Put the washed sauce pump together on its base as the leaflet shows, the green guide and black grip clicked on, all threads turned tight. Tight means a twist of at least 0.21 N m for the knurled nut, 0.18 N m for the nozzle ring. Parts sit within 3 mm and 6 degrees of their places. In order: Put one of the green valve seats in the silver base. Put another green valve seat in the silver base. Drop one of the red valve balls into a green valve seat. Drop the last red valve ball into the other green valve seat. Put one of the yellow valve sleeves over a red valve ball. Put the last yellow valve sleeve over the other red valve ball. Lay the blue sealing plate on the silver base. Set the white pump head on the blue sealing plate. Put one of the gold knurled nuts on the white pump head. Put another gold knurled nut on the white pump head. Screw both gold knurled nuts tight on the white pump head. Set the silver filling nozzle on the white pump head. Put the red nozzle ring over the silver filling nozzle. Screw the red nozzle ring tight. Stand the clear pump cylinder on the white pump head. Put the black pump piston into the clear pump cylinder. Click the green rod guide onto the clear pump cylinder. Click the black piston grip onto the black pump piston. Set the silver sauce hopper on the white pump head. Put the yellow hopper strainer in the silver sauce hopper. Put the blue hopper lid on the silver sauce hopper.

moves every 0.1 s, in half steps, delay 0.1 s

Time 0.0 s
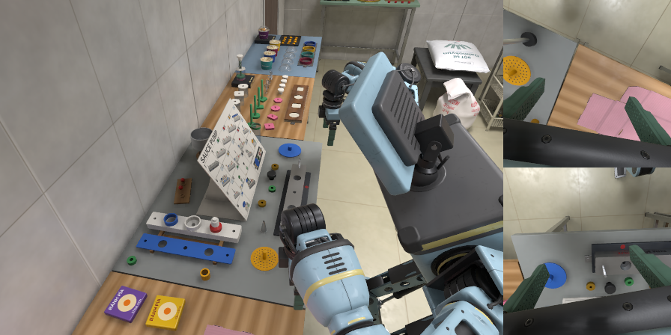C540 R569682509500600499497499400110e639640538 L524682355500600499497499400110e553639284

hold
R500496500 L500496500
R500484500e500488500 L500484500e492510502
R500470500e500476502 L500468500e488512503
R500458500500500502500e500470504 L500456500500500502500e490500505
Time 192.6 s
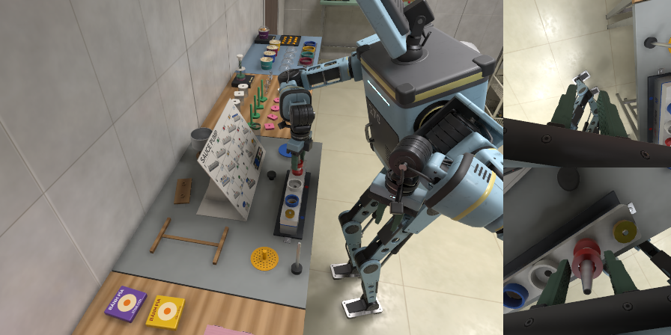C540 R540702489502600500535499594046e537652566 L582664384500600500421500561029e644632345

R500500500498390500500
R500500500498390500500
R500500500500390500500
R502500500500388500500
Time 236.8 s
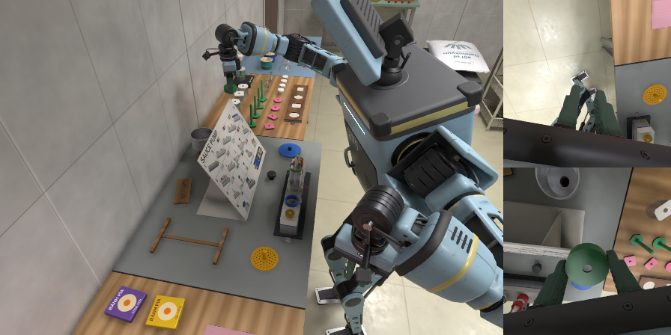C540 R478657553500600501484499599052e545625586 L554664346500600500418500557020e617633307

R568502410498496500500
R567504410500496498500
R567504412500496498500
R567504410498496498500e485492491
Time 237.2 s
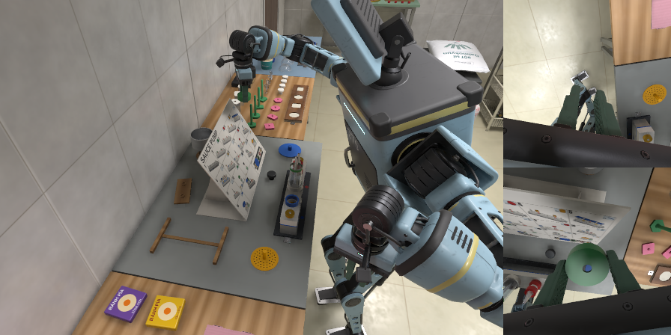C540 R491657537499600501482499598052e545626586 L554664346500600500418500557020e617633307

R568504410498494498500e477492485
R568502410
R566502408498496500500
R566500408498496500500
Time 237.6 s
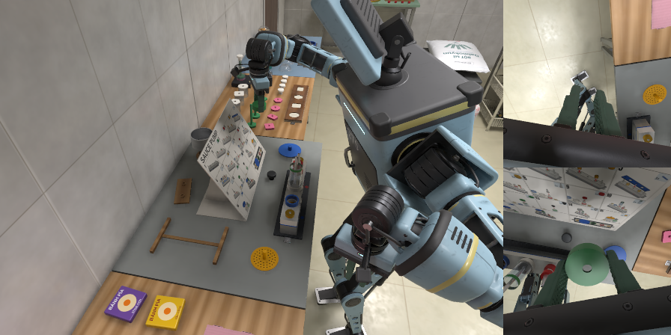C540 R507657515499600501478499598052e538624581 L554664346500600500418500557020e617633307

R568502410498496498500
R567502410500496498500
R566502408500496500500e431482428
R568504410498494500500e437474418
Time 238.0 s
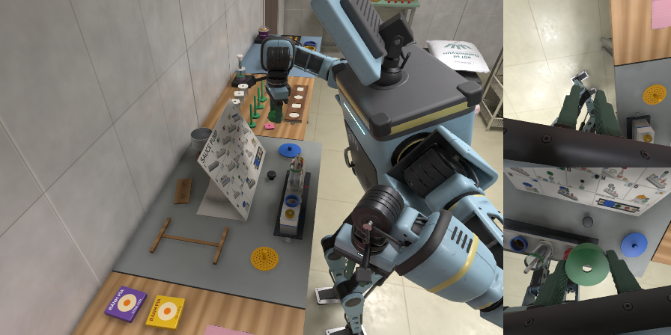C540 R522657496499600501475499597052e524621568 L554664346500600500418500557020e617633307

R567510412
R565522414498496498500
R555546424498496498500
R544564439500496498500
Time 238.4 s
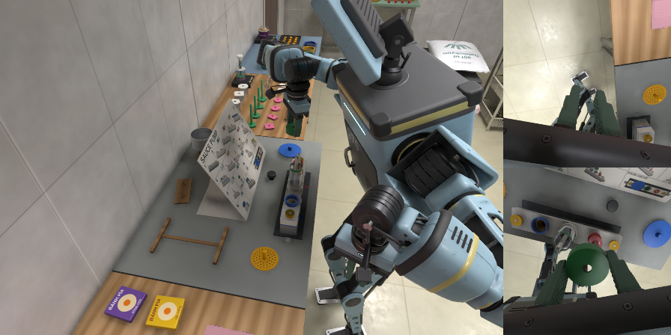C540 R535659480499600500473500596052e514619553 L554664346500600500418500557020e617633307

R526564462500496498500
R513554483
R504532496
R500512500
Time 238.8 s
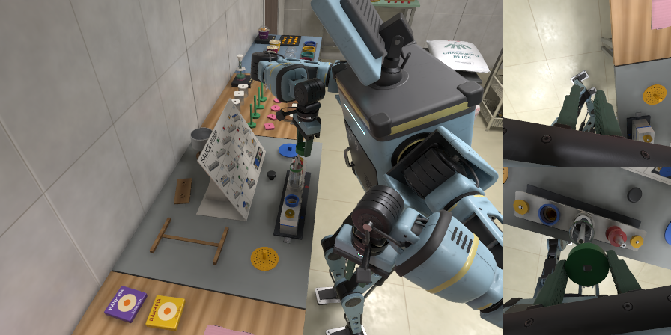C540 R541672471500600501470500595052e509625540 L554664346500600500418500557020e617633307

hold
hold
R486504495498500500500
R473510490498500498500
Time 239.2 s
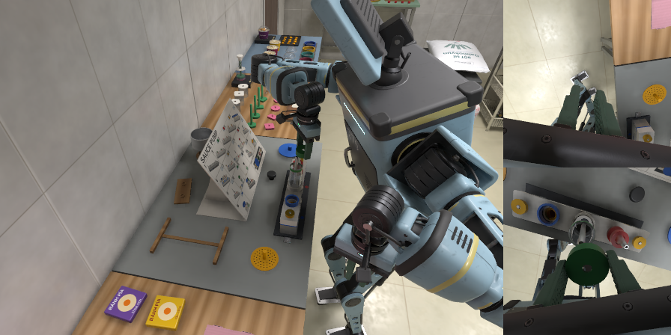C540 R541674471500600500470500595052e509626540 L554664346500600500418500557020e617633307

R473516490
R479518491
R490518495498500500500
R498516498
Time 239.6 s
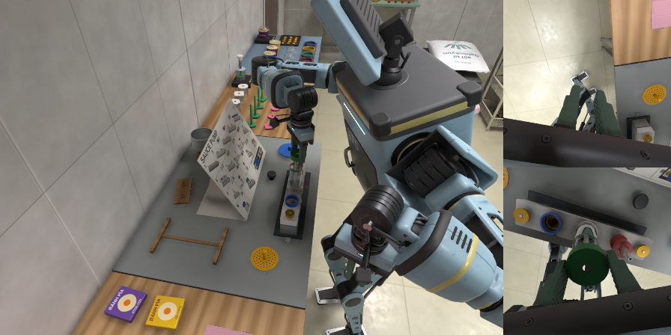C540 R536677469501600499470501595052e509629541 L554664346500600500418500557020e617633307

R500510500
hold
hold
R500512500
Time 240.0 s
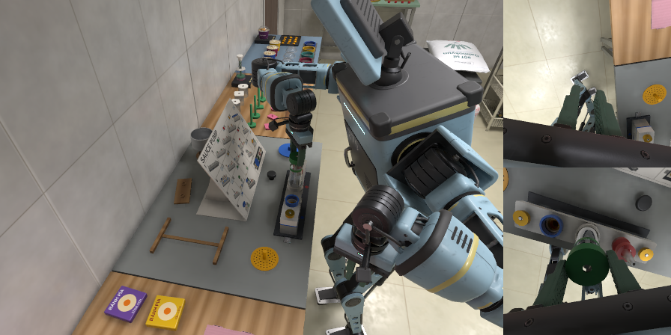C540 R536679469501600498470502595052e509631542 L554664346500600500418500557020e617633307

R500524500
R500526500
R500520500
R502518500
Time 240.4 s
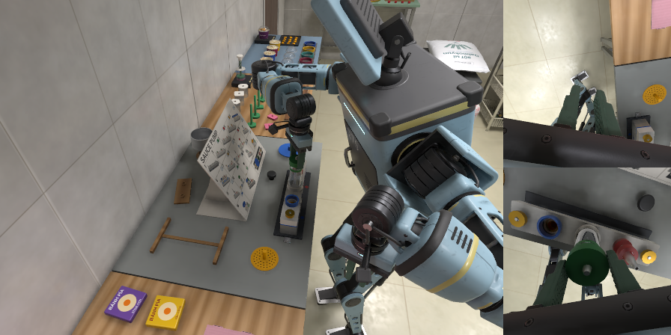C540 R536683469501600499470502595052e510634542 L554664346500600500418500557020e617633307

R500514500
R500508500
hold
hold
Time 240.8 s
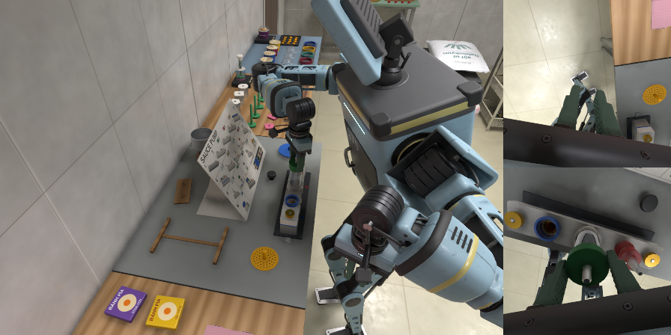C540 R536686469501600498470502595052e510636542 L554664346500600500418500557020e617633307

R500500500
hold
R500506500
R500512500
R500516500e500502500
R500516500
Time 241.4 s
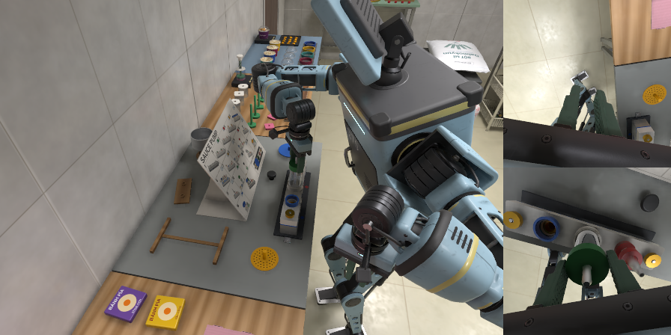C540 R536688469501600498470502595052e510636542 L554664346500600500418500557020e617633307

R500518500
R500524500
R500526500
hold
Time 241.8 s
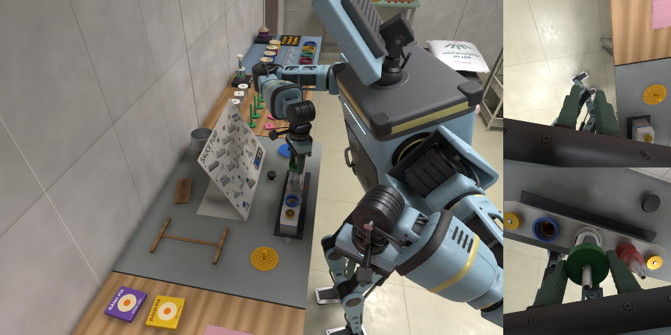C540 R536689469500600498470502595053e510636542 L554664346500600500418500557020e617633307

hold
hold
R502510500
R502502502500500498511
R502500502
